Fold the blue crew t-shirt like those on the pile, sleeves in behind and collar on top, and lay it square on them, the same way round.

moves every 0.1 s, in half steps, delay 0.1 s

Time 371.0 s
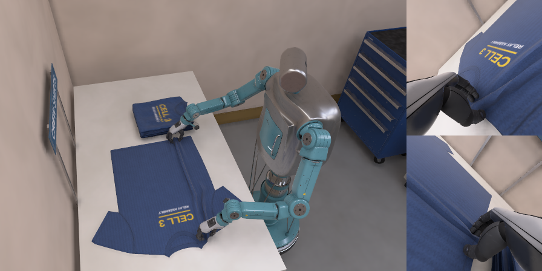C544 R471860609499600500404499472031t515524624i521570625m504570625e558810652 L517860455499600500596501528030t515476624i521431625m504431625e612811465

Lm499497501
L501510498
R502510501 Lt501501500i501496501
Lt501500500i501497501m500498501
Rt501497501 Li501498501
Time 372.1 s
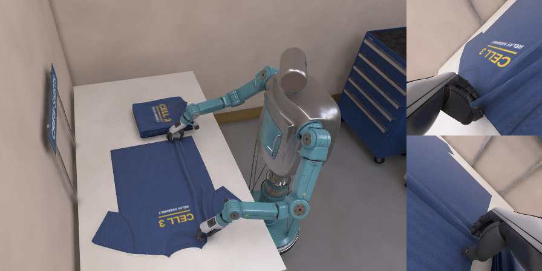C544 R471860609499600500404499472027t515524625i521566626m504567625e558810652 L517860455499600500596501528009t517461621i521439623m504435623e612811465

Rt500506500 L500506500i500511497m501507499
Rt501506499i500495499m500498499 L500508500t501486494
Rt502516495i500488496m500494498 Lt501485494i499512496m500506499
R500508500t502522492i499484494m500492497 Lt500487496i499511497
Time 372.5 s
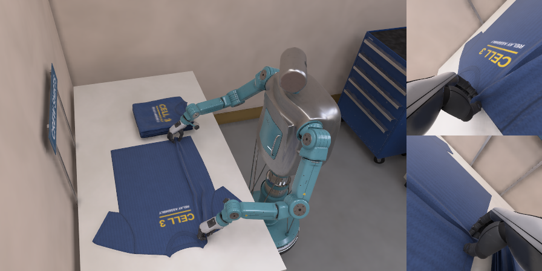C544 R471860609499600500404499472016t515531624i521560625m504563625e558810652 L517860454500600500596500528001t517457620i521442623m505440623e612811465

Rt501514495i499491496m500494498 Lt500491497i500509497m500504499
Rt500505499i500496499m500498500 Lt499496499i500506499m500503500
R500506500t500502500i500498500m500501501 Lt499499500i500504499m500502500
Rt500500501i500499501 Lt499502501i500502500m500501500
Rt500499501 Lt499503501i500501500
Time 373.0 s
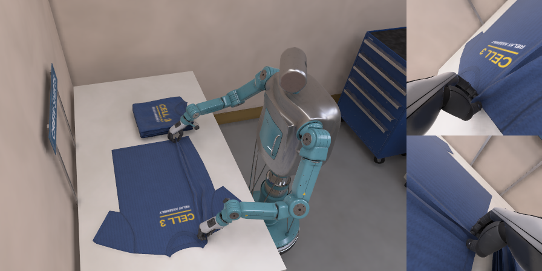C544 R471860609499600500404499472004t516538623i520555624m504558624e558810652 L516860454499600500596501528003t517460622i521442624m504441624e612811465

Rt500498501m500500501 Lt499503502i500499501m500499501
Ri501500500 Lt499503502
Rt500498501 Lt499503501i500498501
Li500499501m500500501
Rt500503499i500497499m500498500 Lt500496499i500502500m500502500
Rt501513495i499490496m500495498 Lt501485495i500509497m500505498
Rt502523490i498484493m500492496 L504510501t503475489i499515493m500508496
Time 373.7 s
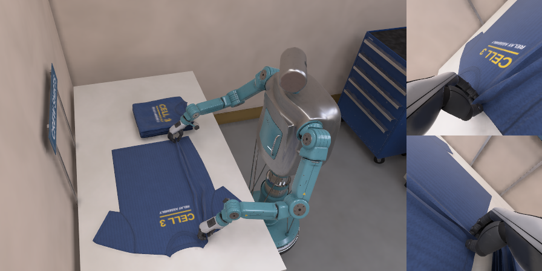C544 R471860609499600500404499472002t516538623i521554624m504557624e558810652 L516860454499600500596501528002t516460623i521444624m504443624e612811465

Rt503525488i498483492m500492496 Lt503474488i499516493m501508497
Ri500483492
R501508503 L503510499
Ri503482492m501493497 Li500517493m500508497
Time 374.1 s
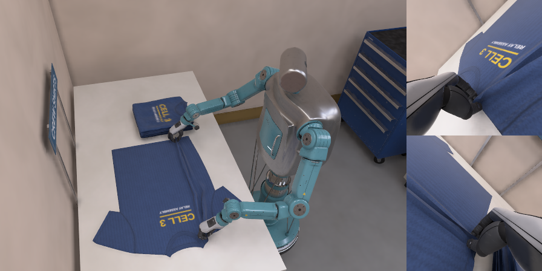C544 R471860609499600499404499472000t514539622i516554624m504555623e558810652 L516860455499600500596501528000t516459623i519444624m505444624e612811465

Rt505525488 Lt503474487m500508496
R499510502t504525489i502481492 L503510499i501518492
Lm500508496
Rm500493497
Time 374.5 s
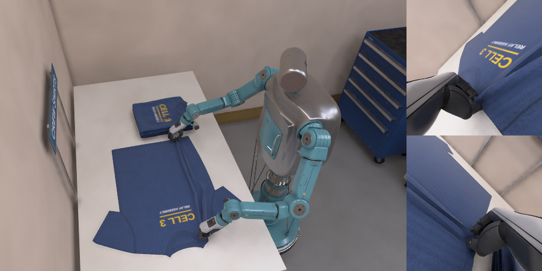C544 R471860609499600499404499472000t515539623i520554624m505554623e558810652 L516860454499600500596501528000t517460623i526445624m505444624e612811465

R502510501t503526488i500481491 Li494516493m500509496
Rm500492497 L502508501t501473487i493515493
Rt504527488 Lm500509496
Li498517492
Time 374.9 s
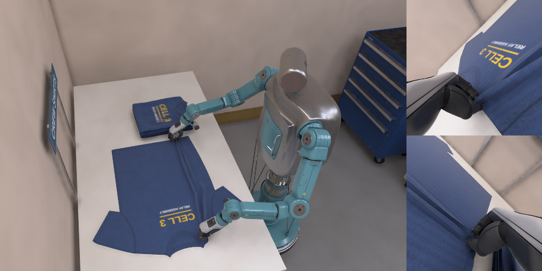C544 R471860609499600499404499472000t515539623i519554624m504553624e558810652 L516860455500600500596500528000t516460623i523445624m504444624e612811465

Ri501480491
Li495516493m501509496
Rt504527487
Rm501492496
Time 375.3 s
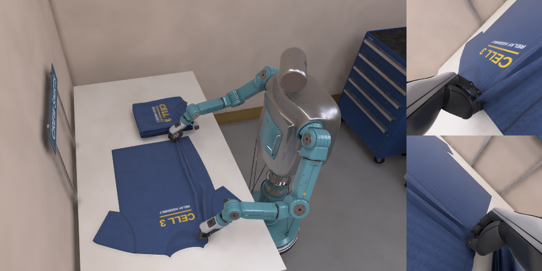C544 R471860609499600499404499472000t515539623i520554625m504553624e558810652 L516860455500600500596500528000t517460623i526446624m504444624e612811465

Lt502472487
Rm500492496
hold
R502510501 Li495516492m500510496
R502500501 L501500498
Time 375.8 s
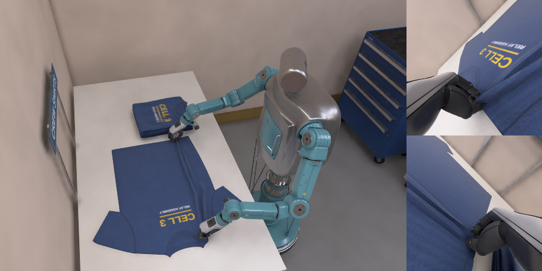C544 R471860609499600499404499472000t515539623i520554625m504553624e558810652 L516860455500600500596500528000t516460624i524445624m504444624e612811465

R500490500 L501488498t503472486i496517492
R497478501501500498500t504528487i499479491 L499476496
R497466503 L499466496
R497458503m501492496 L499460497t502471486i492515493
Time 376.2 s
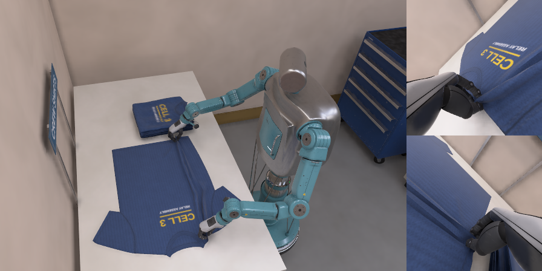C544 R471856609500600500404500472000t516538624i522553625m504552624e557809653 L517856454500600500596500528000t517461624i528447624m504444625e612810463

R495456502501500498500t503530486 L497456497
R496454501 L495452496m501511494
R496452501 L494448498i495517492m501512494
R496450501i497479490m500492496 L494444500
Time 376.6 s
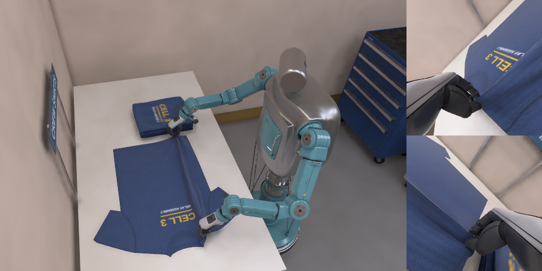C544 R470846609501600500404501472000t516538624i522553626m504552624e554807654 L516848453501600500596499528000t513452621i525444625m504449623e611808461

R494452500 L493440502500500500500t505479489i494520491
R493452502 L491434501i492517492
R493452502 L489430500m500507497
R493452502 L492432499i493518491
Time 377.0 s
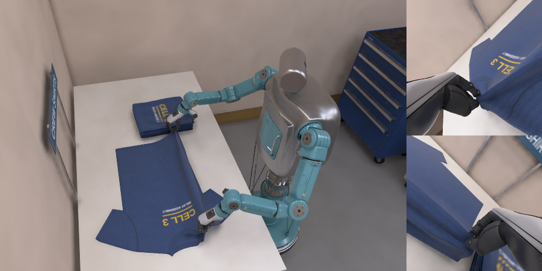C544 R468836609501600500404501472000t516538624i521553626m503552624e551804654 L515838453502600500596498528000t513450620i526446625m504448624e608805459

R496454501 L490434499
R496452501 L490434499
R495450502 L489424500i500521490m502509496
R494450504 L489414502
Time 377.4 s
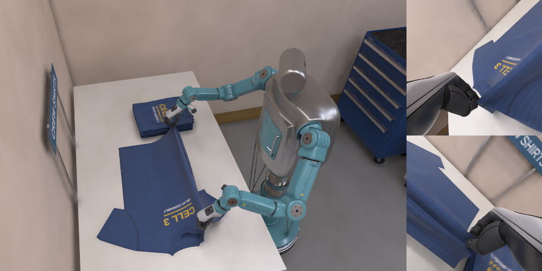C544 R467826608501600500404501472000t516538624i521553626m503552624e547801654 L512828452501600501596499528000t512450620i518446625m503447624e604802457

R494452504500500500500 L499440504t507481490
R491456497 L497470497
R499512497 L499510497500500500500t506481490
hold
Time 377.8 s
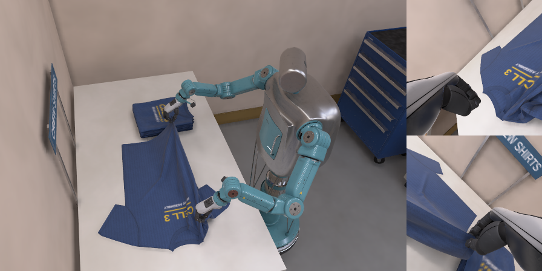C544 R466820608501600500404501472000t516538624i521553626m503552624e545798653 L511819452500600500596500528000t512450620i519446625m504447625e601799456

hold
hold
hold
hold
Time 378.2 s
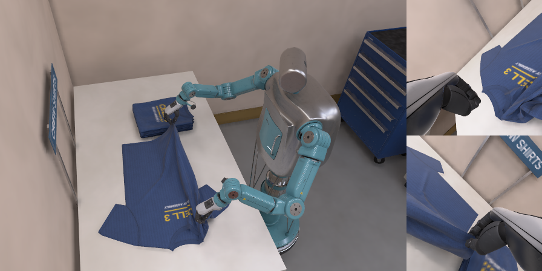C544 R466823609501600500404501472000t516538624i521553626m503552624e546799653 L512821452500600500596500528000t512450620i519446625m504447625e602800456

R502500501
hold
hold
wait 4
R500504500 L504506508t506483491i501518492m501508496
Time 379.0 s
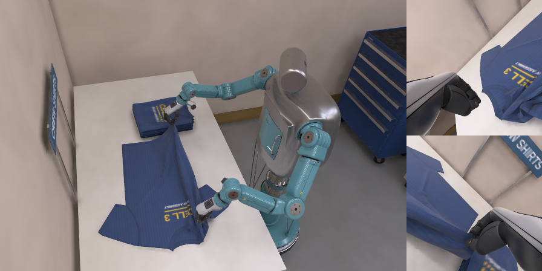C544 R466823609501600500404501472000t516538624i521553626m503552624e546799653 L512821452500600500596500528000t512450620i519446625m504447625e602800456

R503510499 L508512518t504495497i501509496m501501498
R506516496 L513518528t503514502i502495499m500492500
R506518496 L516520533t503522504i503488501m500488501
R506522496499500502500 L517524536i501488501m500490501
